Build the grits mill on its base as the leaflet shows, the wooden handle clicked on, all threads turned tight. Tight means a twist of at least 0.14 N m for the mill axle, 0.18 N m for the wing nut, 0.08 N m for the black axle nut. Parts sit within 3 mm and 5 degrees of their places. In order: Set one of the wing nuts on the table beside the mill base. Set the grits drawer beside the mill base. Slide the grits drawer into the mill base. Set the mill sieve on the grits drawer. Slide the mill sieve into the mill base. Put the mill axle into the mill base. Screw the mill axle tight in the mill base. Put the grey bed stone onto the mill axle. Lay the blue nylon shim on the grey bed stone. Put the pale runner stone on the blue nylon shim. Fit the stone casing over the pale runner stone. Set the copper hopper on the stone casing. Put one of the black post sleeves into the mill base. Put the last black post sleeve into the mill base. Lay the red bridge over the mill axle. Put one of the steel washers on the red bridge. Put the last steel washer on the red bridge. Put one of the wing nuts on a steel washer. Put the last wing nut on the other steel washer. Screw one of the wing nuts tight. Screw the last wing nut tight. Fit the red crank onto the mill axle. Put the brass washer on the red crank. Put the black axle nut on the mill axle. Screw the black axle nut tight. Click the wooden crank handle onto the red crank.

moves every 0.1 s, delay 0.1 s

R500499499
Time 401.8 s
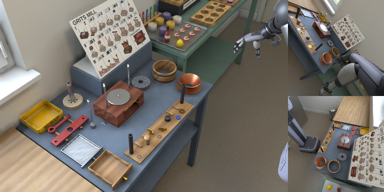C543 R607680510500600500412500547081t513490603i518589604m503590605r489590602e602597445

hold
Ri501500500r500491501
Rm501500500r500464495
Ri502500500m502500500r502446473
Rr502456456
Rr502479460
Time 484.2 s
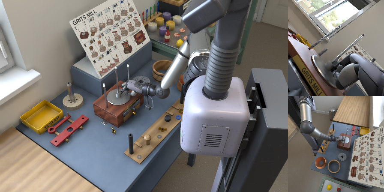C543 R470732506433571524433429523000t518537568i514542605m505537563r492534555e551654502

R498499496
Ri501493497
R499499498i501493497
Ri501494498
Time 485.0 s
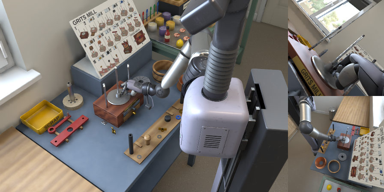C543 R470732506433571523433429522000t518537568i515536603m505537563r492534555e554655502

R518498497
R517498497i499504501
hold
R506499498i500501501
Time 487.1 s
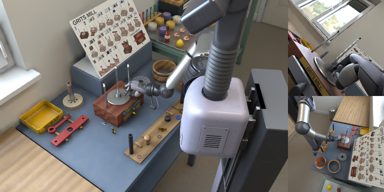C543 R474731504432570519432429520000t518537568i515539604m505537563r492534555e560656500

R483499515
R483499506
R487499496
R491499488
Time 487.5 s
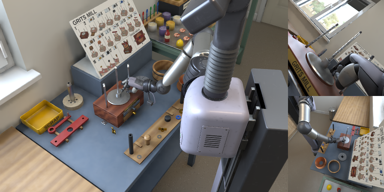C543 R470732510432571519432429520000t518537568i515539604m505537563r492534555e555655502

R493499482
R495499480
R498499481
R501498480i499502501
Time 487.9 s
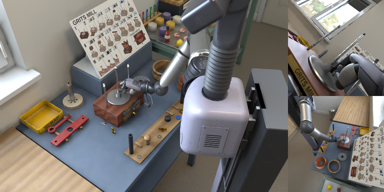C543 R468732507432570520432429520000t518537568i515539604m505537563r492534555e551654502

R503498480
R504497481
R502496482i500497499
hold
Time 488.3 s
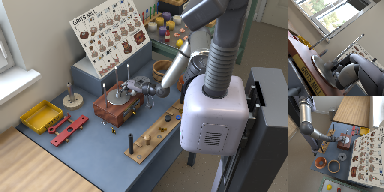C543 R470733506432571521433429521000t518537568i514545606m505537563r492534555e552654502

Ri500498499
Ri500499500
Ri500499500
hold
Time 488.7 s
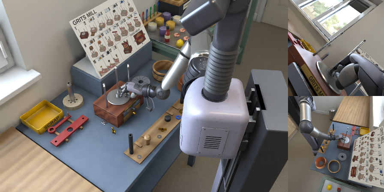C543 R469731500432571520432429519000t518537568i515537603m505537563r492534555e553655502

R503500501i499503501
R508499499i499503501
R512499499
R515499498i500502501
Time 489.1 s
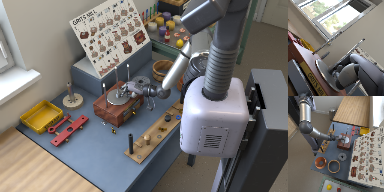C543 R470732501432571520432429520000t518537568i515538604m505537563r492534555e554655502

R513499499
hold
R504499499
hold
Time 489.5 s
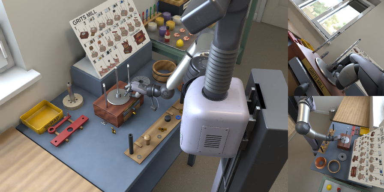C543 R475731501432570520432429520000t518537568i515540605m505537563r492534555e560656501

hold
hold
R497500510
R495500520
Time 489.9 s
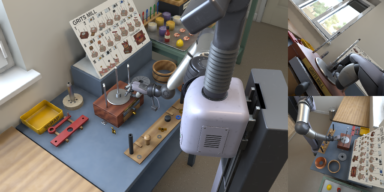C543 R475731501432571519432429520000t518537568i515540605m505537563r492534555e561656500

R489499525
R485499523
R482499514
R483499506
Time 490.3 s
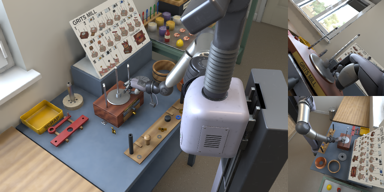C543 R473731508432570519432429520000t518537568i515540605m505537563r492534555e559655501

R487499496
R491499488
R493500482
R494499480
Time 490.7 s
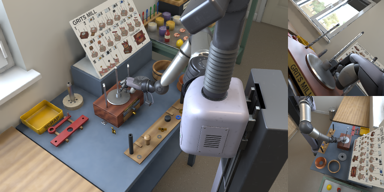C543 R468732508432571519432429520000t518537568i515540605m505537563r492534555e553654502

R498500482
R502498481
R505498481
R507497482i501496499
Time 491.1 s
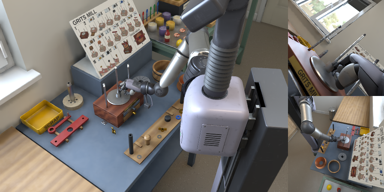C543 R468732506432570521433429521000t518537568i514545606m505537563r492534555e550654503

R505496482i501492498e514505497
Ri502489497e511503498
Ri502487496
Ri503485496
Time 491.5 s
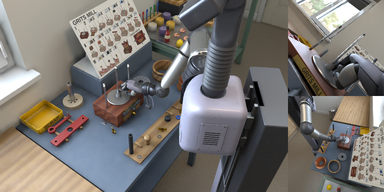C543 R469733506433571521432430522000t518537568i513550607m505537563r492534555e553655502

Ri503484495
Ri503483495
R506495483i503482494
R513495482i503481494
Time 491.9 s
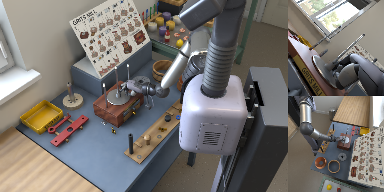C543 R469733506433571521432430522000t518537568i513550607m505537563r492534555e553655502

R521492481i504481493
R525488480i503482493
R524485493i500498499
R522485499i499505503
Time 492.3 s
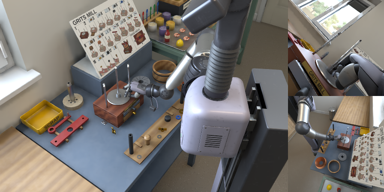C543 R474730499432571520432429520000t518537568i516532601m505537563r492534555e561656500

R517486500i499505502
Ri499505502
Ri499504501
hold
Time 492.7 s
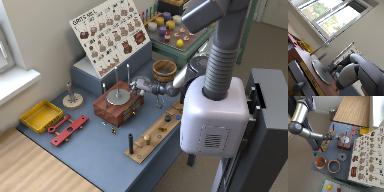C543 R481726500432571519432429520000t518537568i515537603m505537563r492534555e572654496

Ri500501500
Ri500501501
hold
R496502500
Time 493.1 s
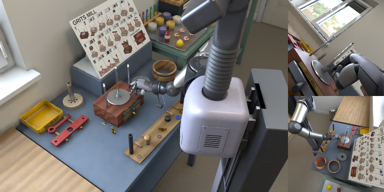C543 R481726500432571519432429520000t518537568i515538604m505537563r492534555e573654496

R491506501
R485510503
R482511504
R482511504
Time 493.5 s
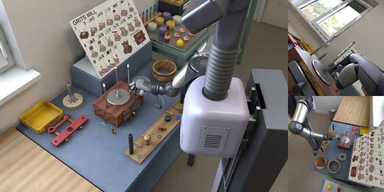C543 R479728500432570519432429520000t518537568i515540604m505537563r492534555e569655497

R485508503
hold
R495502501
hold
